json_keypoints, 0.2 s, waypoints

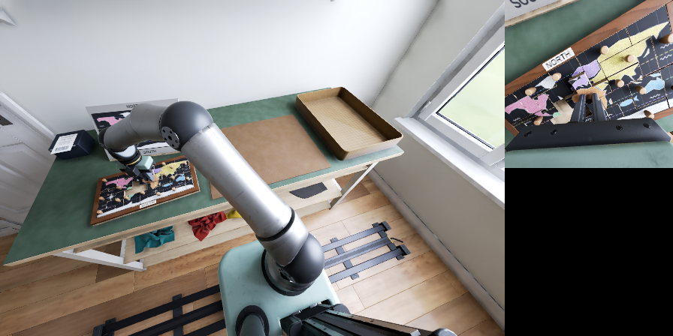R 501 428 38, 1 1 -100, -32 -95 -2, 11. Base. Camera 2 127 631, 57 -18 -80, -30 -95 0
{"arm": {"points": [500.0, 426.6, 157.5, 505.9, 443.0, 37.7, 495.9, 413.5, 37.3]}, "base": [0.0, 0.0, 0.000]}

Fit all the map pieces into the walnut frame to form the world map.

{"arm": {"points": [500.9, 428.2, 154.4, 504.1, 437.9, 34.4, 497.9, 418.9, 34.3]}, "base": [0.0, 0.5, 0.000]}
